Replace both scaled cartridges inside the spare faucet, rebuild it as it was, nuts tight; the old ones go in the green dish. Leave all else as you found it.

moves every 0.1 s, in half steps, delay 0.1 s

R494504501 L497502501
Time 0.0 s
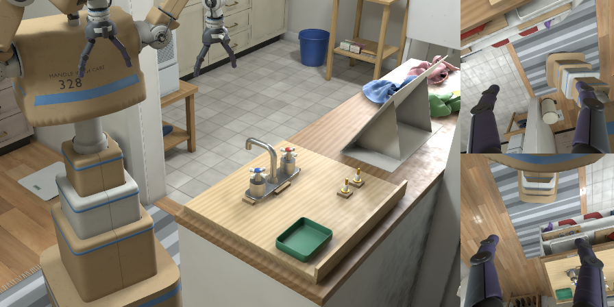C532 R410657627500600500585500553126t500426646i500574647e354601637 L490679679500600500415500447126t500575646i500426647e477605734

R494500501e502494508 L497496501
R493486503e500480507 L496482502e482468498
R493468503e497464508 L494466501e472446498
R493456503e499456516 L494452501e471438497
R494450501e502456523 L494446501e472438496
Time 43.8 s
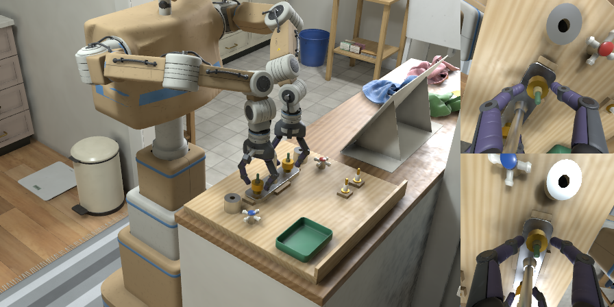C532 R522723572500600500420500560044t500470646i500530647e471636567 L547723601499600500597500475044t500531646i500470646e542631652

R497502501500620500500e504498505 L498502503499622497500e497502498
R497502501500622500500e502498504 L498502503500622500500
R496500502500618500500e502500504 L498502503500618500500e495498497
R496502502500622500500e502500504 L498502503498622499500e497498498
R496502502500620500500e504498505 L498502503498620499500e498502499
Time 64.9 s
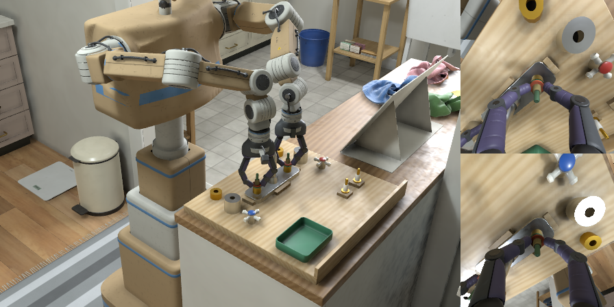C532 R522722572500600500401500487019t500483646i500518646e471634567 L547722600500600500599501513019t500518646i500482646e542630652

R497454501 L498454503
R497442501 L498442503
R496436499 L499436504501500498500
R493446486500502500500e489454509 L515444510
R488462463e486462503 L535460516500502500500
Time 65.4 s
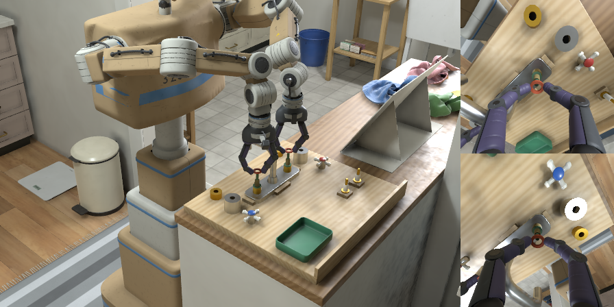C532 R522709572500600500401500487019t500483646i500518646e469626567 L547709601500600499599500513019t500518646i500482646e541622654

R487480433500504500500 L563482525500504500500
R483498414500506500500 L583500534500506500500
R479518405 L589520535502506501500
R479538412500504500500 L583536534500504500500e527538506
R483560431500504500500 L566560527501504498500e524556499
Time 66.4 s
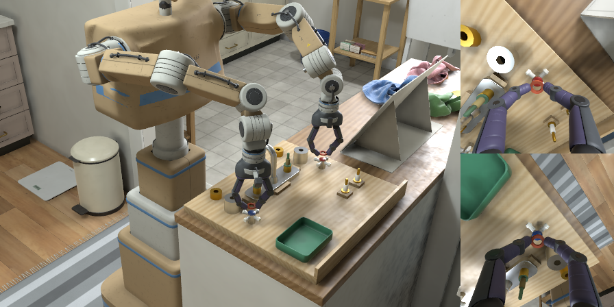C532 R517721542500600501400500492019t500483646i500518646e466633559 L575721611500600500600500508019t500518646i500482646e551634659

hold
hold
R496502502
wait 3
L495502504
R495500504 L494502506
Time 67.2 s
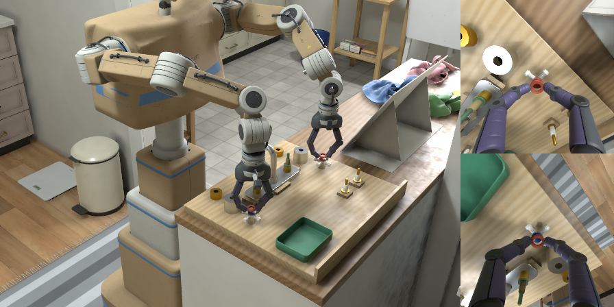C532 R517722542500600500400500493019t500483646i500518646e466634559 L575722611500600500600500508019t500518646i500482646e551635659

hold
L497500505
hold
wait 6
R497506501 L498506503
R497510501 L498510503
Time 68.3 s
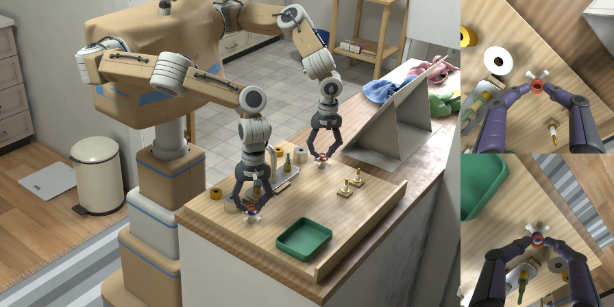C532 R517722543500600500400500493019t500483646i500518646e466634559 L575722611500600500600500508019t500518646i500482646e551635659

R497512501e509520511 L498512503
R496512502e509524508 L498512503
R496510502e507514507
hold
R495502504 L497502505
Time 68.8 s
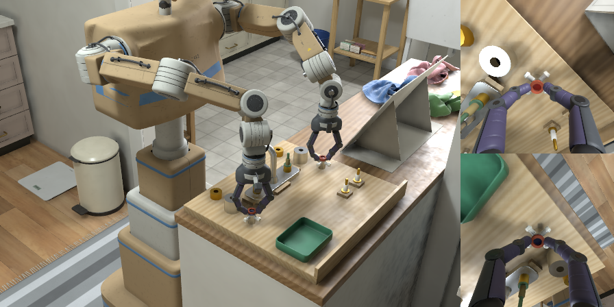C532 R517724542500600500400500493019t500483646i500518646e467638559 L575724611500600500600500508019t500518646i500482646e551636659

hold
hold
hold
hold
Rt500504499i500494498 Lt500495498i500506498
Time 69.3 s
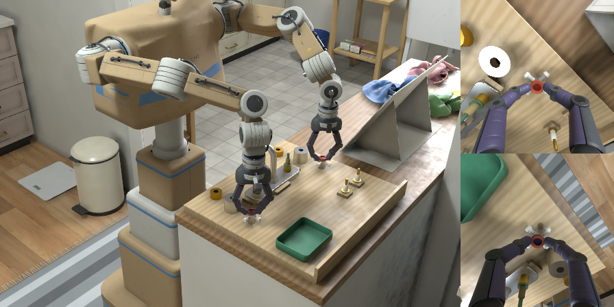C532 R517724542500600500400500493019t500483646i500518646e467638559 L575724611500600500600500508019t500518646i500482646e551636659

Rt500499500i500499500 Lt500501500i500501500
Rt500498500i500502500 Lt500502500i500498500
Rt500496500i500504500 Lt500504500i500496500
Rt500491500i500509500 Lt500509500i500491500
hold
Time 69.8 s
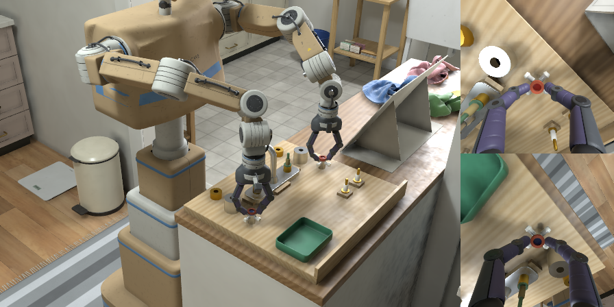C532 R517724542500600500400500493024t500480646i500521646e467638559 L575724611500600500600500508024t500520646i500480647e551636659

Ri500505500 Li500495500
hold
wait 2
R496496502 L497496505
R496488502 L497486505
R499466509500502500500 L497476501
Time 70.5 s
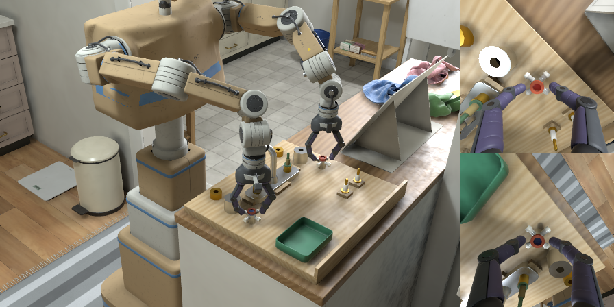C532 R517724542500600500400500493039t500472646i500528646e467637559 L575724611500600500600500508039t500528646i500472647e551636659

R505442518504506498500 L498468496498498499500
R522432536508516496500 L502470487493492496500
R539444557514526493500 L507478476488486492500
R551458572518530491500 L509490465482482491500
R553466579521532490500 L511496455478480490500
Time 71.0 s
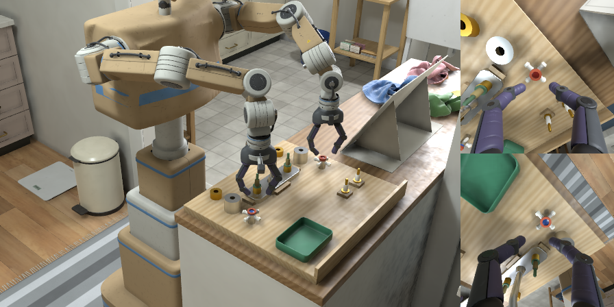C532 R523710549504600505400503504039t500472646i500528646e468631564 L576716607503600495599498513039t500528646i500472647e551632659

R555468580523534491500e529504550 L513500448476478489500
R555470580523536494500e527502554 L514502447474476488500
R552474580523534494500e518498538 L514502447473476489500
R548480583523530494500e510498528 L514502447472478491500
R542492588524528497500e509502523 L513500444472478491500
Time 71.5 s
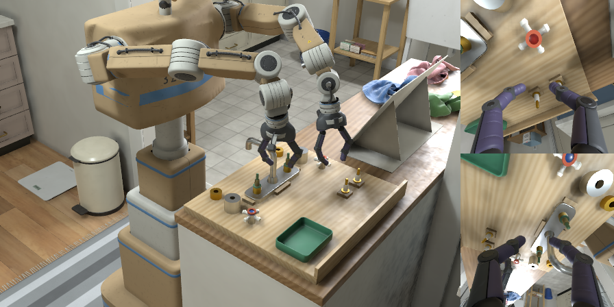C532 R539701569514597522406506535039t500472646i500528646e474631575 L581716593515596477594493534039t500528646i500472647e552635660

R532510593521524497500 L514502447471478493500
R518528596516518498500e504512501 L512502450473480494500
R503542589509512497500 L511502459477484494500
R494544573507506497500 L507500468483488496500
R490536551 L502502479488492497500
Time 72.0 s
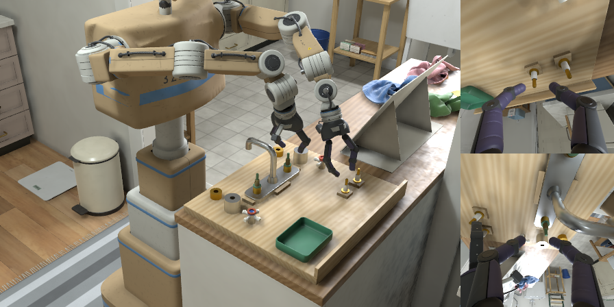C532 R547705593521592533415500552039t500472646i500528646e476633577 L586716579526588460586498551039t500528646i500472647e551640658

R492524531 L501500488491496499500
R494512513
R495506504 L499502502498500499500
L496502502
hold
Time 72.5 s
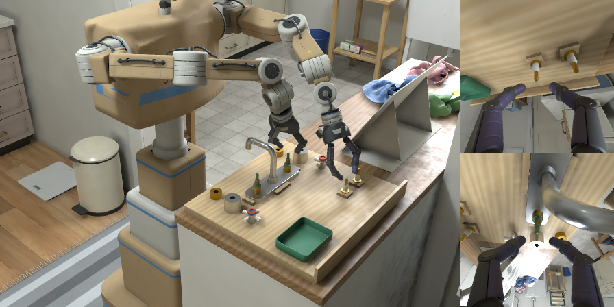C532 R547710601522591534415500553039t500472646i500528646e476637575 L587716576529585456584500555039t500528646i500472647e551642658

hold
R494500501500502500500
hold
R494502501500500500500
R494502501
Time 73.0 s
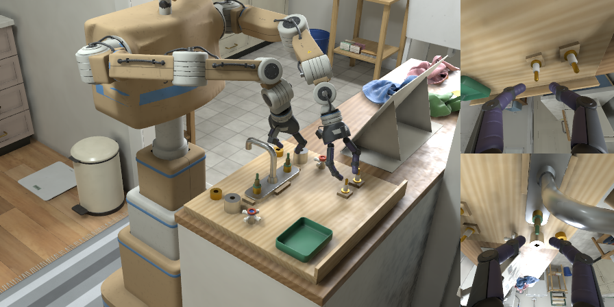C532 R547710600522591534416500554039t500472646i500528646e475637575 L587716576529585456584500555039t500528646i500472647e551642658

hold
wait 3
R494518498t500505500i500495500 L496518502t500495500i500505500
R492534497 L495534504
R492542497t500505500i500495500 L495540504t500495500i500505500
R494538498t500505500i500495500 L496538502t500495500i500506500
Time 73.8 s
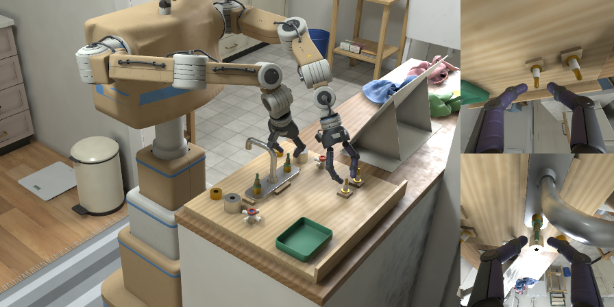C532 R546714600521591534415500553031t500476646i500524646e476639575 L586720576529585456584500555031t500524646i500476647e551644658

R496528499t500505500i500495500 L496528502t500495500i500505500
R494516501t500505500i500495500 L496518502t500495500i500506500
R494508501t500505500i500495500 Lt500495500i500506500
Rt500505500i500495500 Lt500495500i500506500
Rt500505500i500495500 Lt500495500i500506500
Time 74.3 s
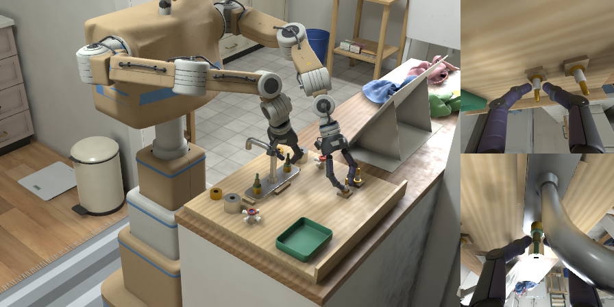C532 R546719600521591534415500553017t500484646i500517647e476643574 L586726576529585456584500555015t500516646i500484647e550649657

Rt500505500i500495500 Lt500495500i500506500
Rt500501500i500495500 Lt500498499i500504498
Rt500504498i500495498 Lt500493497i500512495
Rt500509496i500488495 Lt500489494i500518491
R496496502t500514493i500482491 Lt500487494i500519491
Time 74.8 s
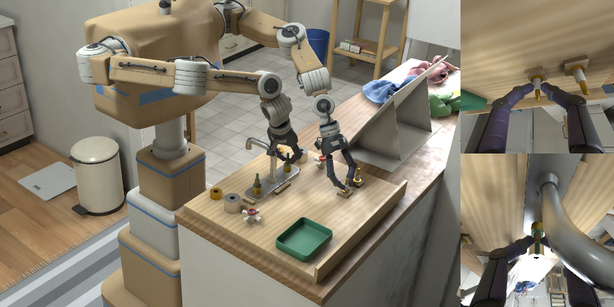C532 R546719600522591534415500553010t500487646i500513647e476643574 L586726576529585456584500555009t500513646i500488647e550648657

R496474502 Lt500487494i500519491
R496446499t500513494i500481491
R496426488
R499418473
R503432445499506502500t500513495
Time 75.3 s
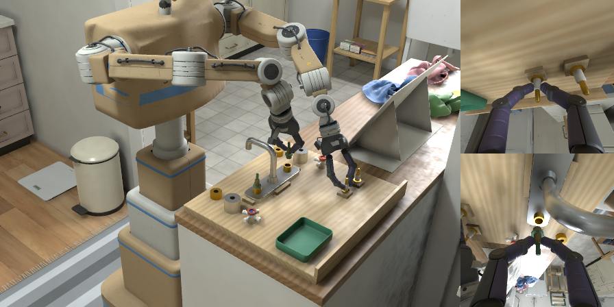C532 R547707598522591534415500553008t500488645i500513646e475637574 L586726576529585456584500555008t500513645i500488646e550649657

R506456422498514503500 L496500502
R503476406496528507500e507494519 L496494502
R496494401493540510500e501500503 L496484502
R489508404493552510500e497506491 L496470502
R486516413494556508500e496512488 L495462504
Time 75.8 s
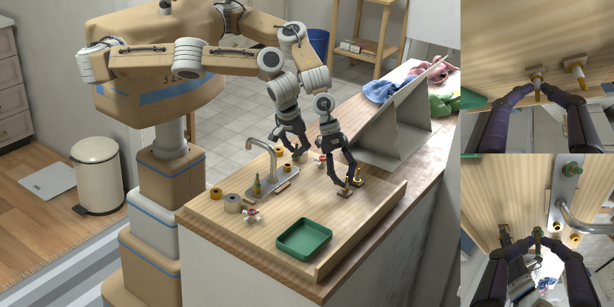C532 R549699575523594526430498572008t500488646i500513646e475631578 L586723576529585455584500555008t500513645i500488646e551648657

R484524420493558507500e495510482 L484456513
R483526424492560504500e494512484 L468456522500502500500
R484526427493560503500e499520490 L448472535500506500500
R483526428494562501500e503526495 L428490546502510501500
R483524428494560498500 L420500552502510501500
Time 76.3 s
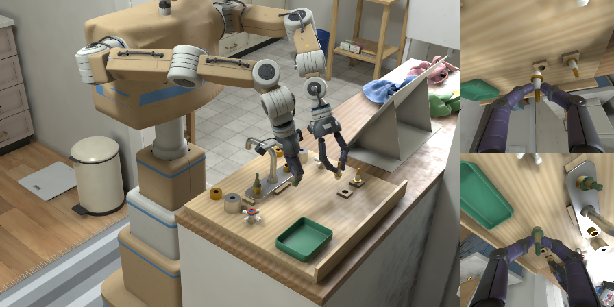C532 R547705553527596507478499597008t500488646i500513646e474635573 L578714581528584455585500552008t500513645i500488646e556639664

R483526428493560496500 L416502554502510501500e519480532
R482526426494560494500 L413504555502510501500e514482526
R481526427494558491500e494522487 L415504552501510503500e510484521
R483526428495558489500e491520484 L418504551501510503500
R483524431496556488500e493520486 L425502548502510501500
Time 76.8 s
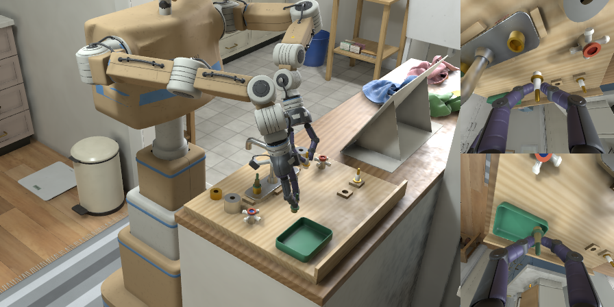C532 R544711532531594487532502595008t500488646i500513646e474642571 L557714594524585452590500544008t500513645i500488646e561634672

R486520445497544486500e493520488 L442502536502508501500
R489516459496534488500 L460502524500506500500
R490510479497518493500 L479504513
R493504496499508497500 L490504508
L495502504502500501500
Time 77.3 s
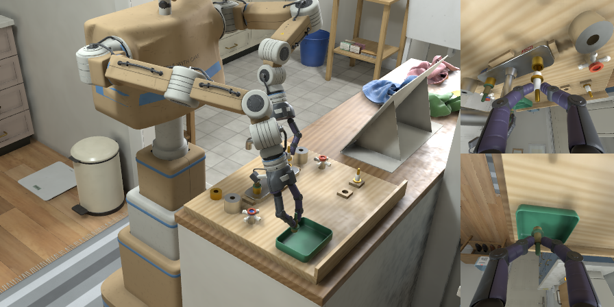C532 R543715520533591476559500581008t500488646i500513646e473647568 L546714601521584451592500540008t500513645i500488646e562633674

hold
hold
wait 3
L498502499
hold
L500502500
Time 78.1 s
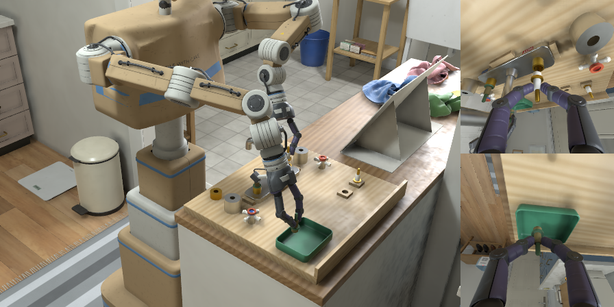C532 R543715520533591476560500580008t500488646i500513646e473647568 L546714601521585451592500540008t500513645i500488646e561633673

hold
hold
hold
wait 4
R485514497501500498500e488494478 L497508505
R478526493502502497500e474492459 L499514509
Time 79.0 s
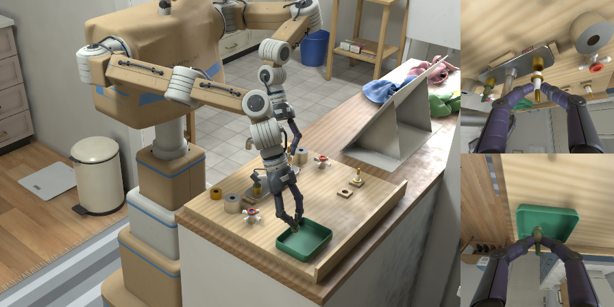C532 R543715520533591476560500580008t500488646i500513646e473647568 L546714601521585451592500540008t500513645i500488646e562633673

R482538495e482504469 L498520506
R490542501e498520496 L498522503
R492536504e503524509 L499522502
R494520506499500497500e504520508 L499518502
R494512506e504512505
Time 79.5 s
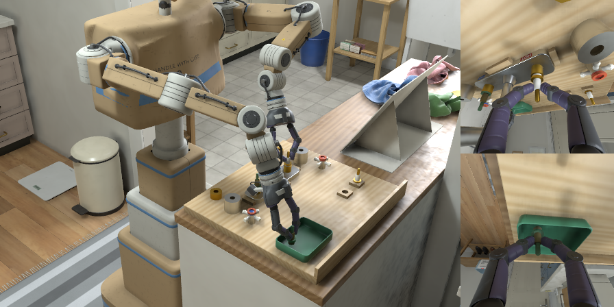C532 R541724518534591476560498580008t500488646i500513646e470649563 L546719601521585451592500540008t500513645i500488646e562636673

Re504506505 L496506502
hold
L499502502
hold
hold
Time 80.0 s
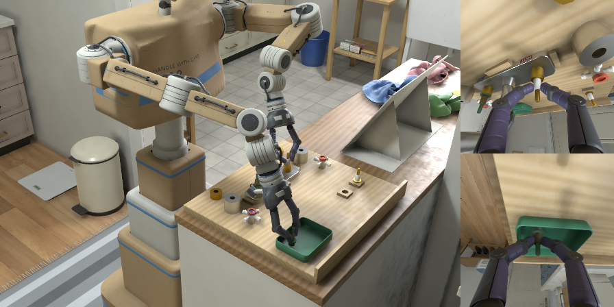C532 R541725519534591476561498580008t500488646i500513646e470651563 L546720601521585451592500540008t500513645i500488646e562637673

hold
R492502504t500506497i500490496 Lt500494498i500510496
R492504504t500501500i500499500 L499504502t500501500i500501500
Rt500498500i500502500 Lt500502500i500498500
R493498503t500496500i500504500 L499498502t500504500i500496500
R493470503t500489500i500510500 L499470502t500510500i500489500
R493440507t500485500i500514500 L500442500t500513500i500485500
R483428525500496500500t500489500i500510500 L518440495502496501500i500489500
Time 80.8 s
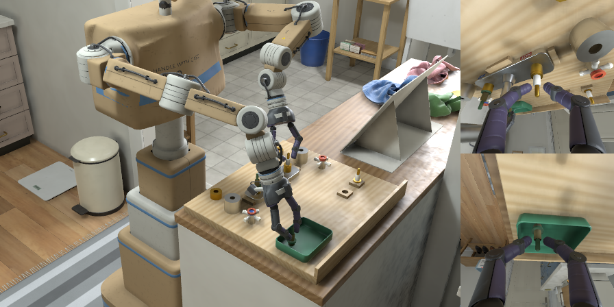C532 R541721518534591476561498579024t500480646i500520647e470650563 L547716601521585451592500540024t500521646i500480647e562636674

R475434545500490500500 L541458489503492502500
R466458569499484497500t500499500i500501500 L571478480505488503500t500501500i500499500
R460484593498480496500 L593494476507486504500
R458498607496478495500 L606500474507484504500e496498492
R457502608498478496500 L608500476508484503500
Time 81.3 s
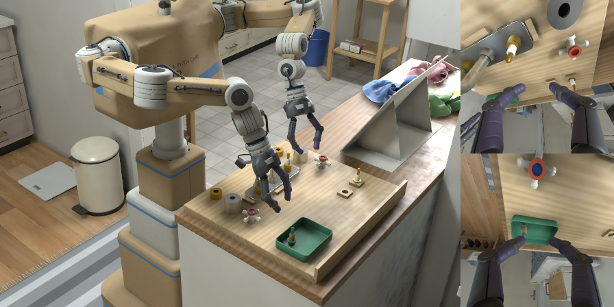C532 R535709535540589478551498586039t500472646i500527647e455637547 L563708597522588457588501548039t500528646i500472647e563631676

R456504610499478494500e475490483 L610500472506482502500
R456506610499478494500 L610504472506482502500
R459508605498478496500 L600512476506484502500
R461506599496480495500 L588520479506486502500
R467508582497484498500 L560530485503488499500
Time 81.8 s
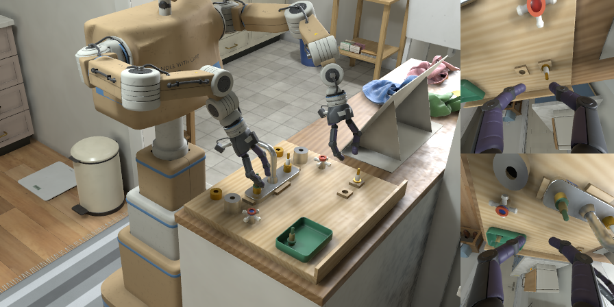C532 R525709561549586484533499594039t500472646i500527647e449636543 L591710590524591467580501560039t500528646i500473647e557634666

R475510560498488499500 L530534491
R484510538500492500500 L511532498
R492506519500496500500 L502520501
hold
R498502503
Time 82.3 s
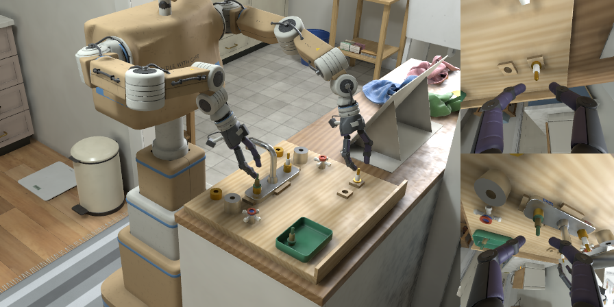C532 R520710572551585486526500597039t500472646i500527647e451637544 L598716588525591468577501563039t500528646i500473647e549643656

hold
L496502507
hold
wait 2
R500502500
hold
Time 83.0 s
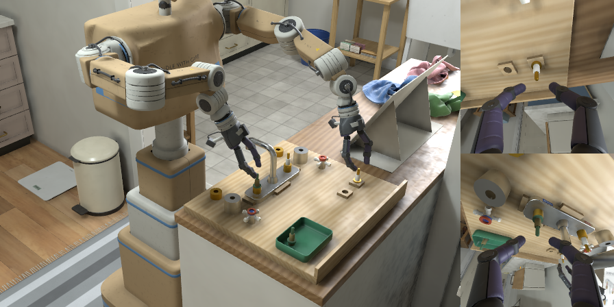C532 R520710572551585486526500597039t500472646i500527647e451637544 L598716588526591468577500563039t500528646i500473647e549643656

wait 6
R499504502t500502500i500499500 L496504507t500499500i500502500
R501518503t500505500i500495500 L492518509t500495500i500505500
R502532504t500505500 L491534511i500505500
R501538503t500505500i500495500 L492540509t500495500i500505500
R499538502t500505500i500495500 L496538507t500496500i500505500
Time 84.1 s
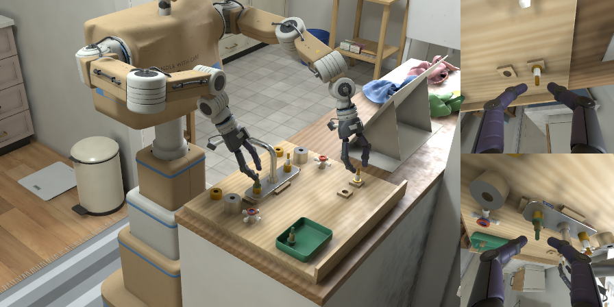C532 R521714572551585486526500597032t500476646i500524647e452639544 L598719589526591468577500563031t500524646i500476647e550645657

R499528502t500505500i500495500 L496528507t500496500i500505500
R497518501t500505500i500495500 L497516505t500496500i500505500
Rt500505500i500495500 L497508505t500496500i500505500
Rt500505500i500495500 Lt500496500i500505500
Rt500505500i500495500 Lt500496500i500505500
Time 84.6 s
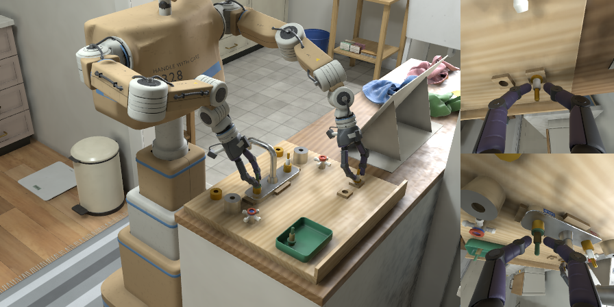C532 R521720572551585486526500597017t500483646i500517647e452644544 L598726589526591468577500563018t500518646i500483647e550649656

Rt500505500i500495500 Lt500496500i500505500
Rt500502499i500497499 Lt500496500i500506500
Rt500507497i500489496 Lt500498499i500505498
Rt500511494i500482491 Lt500493497i500512494
Rt500513494i500480491 L496496507t500488494i500519490
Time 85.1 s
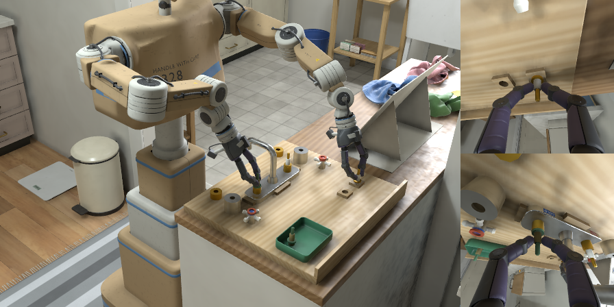C532 R521719572551585486526500597010t500487646i500514647e452644544 L598726589526591468577500563011t500514646i500487648e550649656

R498494503t500513494 L494474506t500487494
R498482503 L492450504500502500500t500487494i500518491e502462501
R499468502 L480430501504512501500e495444497
R500462500 L463424497509524501500e488442489
R502462494500504500500 L443440491511540502500
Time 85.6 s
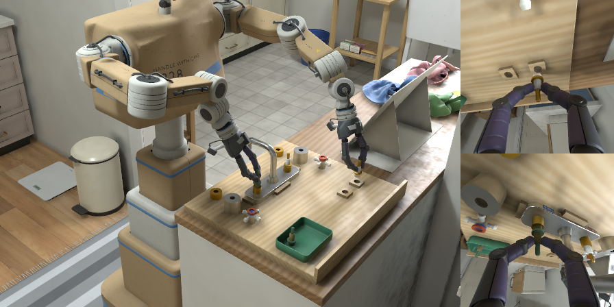C532 R521716572551585486526500597008t500488646i500513646e452641544 L596716588525592468579500561008t500513645i500489646e551641658

R510464485500508500500 L431460485512552503500
R520480470501514503500 L425476483511556505500
R530492455501520503500e511482512 L420480483509558504500
R534500448501524503500e517492514 L422482484507558504500
R538500443501526503500e522498517 L422482484504560505500
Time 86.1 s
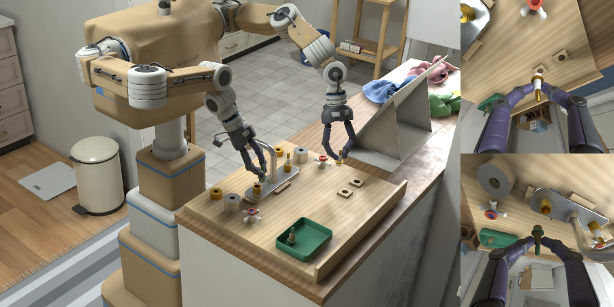C532 R525709566549586482535500594008t500488646i500513646e453636546 L579705583509595470598498521008t500513645i500489646e545632654

R539500442500526500500e521496519 L425482483501560506500
R537502441498526499500e528500523 L422486484499558504500
R539498442498528499500 L422482484497558505500
R539500442498528499500 L419484485494558506500
R539502442497526498500 L416496485491556506500
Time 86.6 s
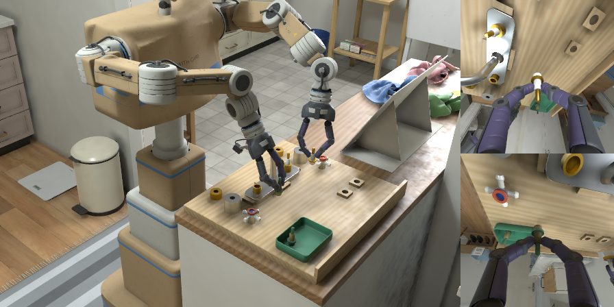C532 R536709550542586472556500583008t500488645i500513646e459636551 L559700577489595471594501467008t500513645i500489646e540628651

R539502442497526498500 L408504487490554508500
R539504442497526498500 L402520488489548505500
R535506447497524498500 L405536492491536503500
R527516460497520498500 L410550498493522503500
R518528473495514497500 L421558503496512502500
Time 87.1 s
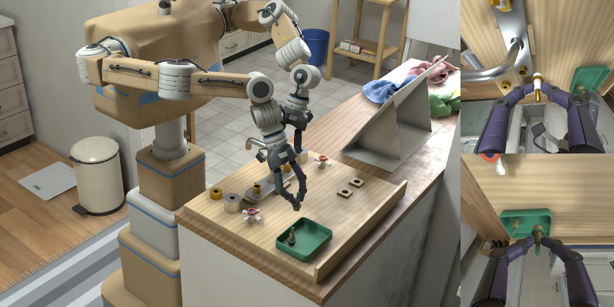C532 R547709534534586462574500567008t500488645i500513646e470640563 L535703572473592473571500429008t500513645i500489646e537628649

R509528487 L442550504
R501522496497502498500 L463534504499502502500
R494514501 L481518504
hold
L498502503
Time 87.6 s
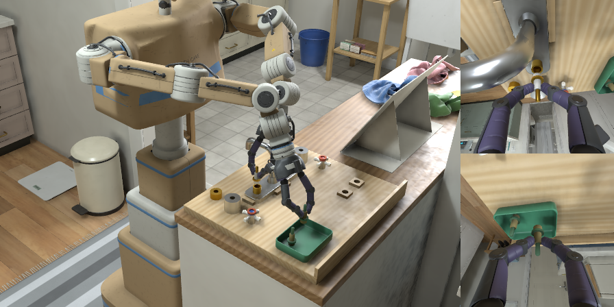C532 R550715529533585458578500562008t500488645i500513646e475646573 L522714572470591473566500425008t500513645i500489646e537633648

hold
hold
hold
hold
L499502504
hold
hold
hold
L499500504
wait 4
R492512504 L501508506
R489526505501502498500 L503516507
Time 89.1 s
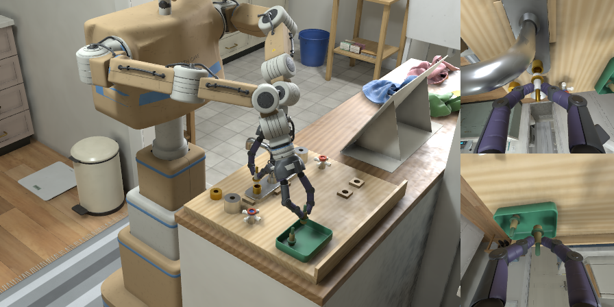C532 R550715529533585458578501562008t500488645i500513646e475646572 L522714573470591473566500425008t500513645i500489646e537633648

R489538505 L501522506
R492542502 L499522504
R493536503 L498520503
R493522503 L498518503
R494510506 L498510503
